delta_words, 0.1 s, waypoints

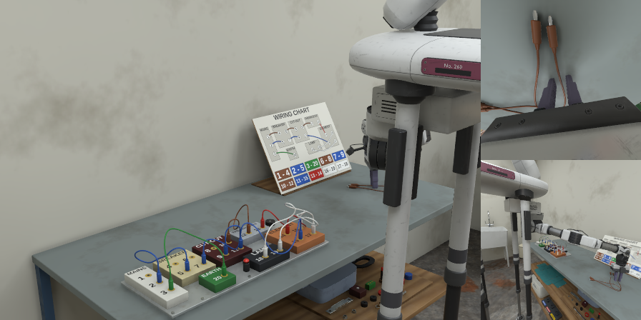R 493 759 2098, 8 100 0, 1 0 100, 20. Base. Camera 772, -1 30 95, 100 2 0

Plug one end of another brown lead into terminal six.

R right 1 down 3 tipaway 0 close 20 B500500500
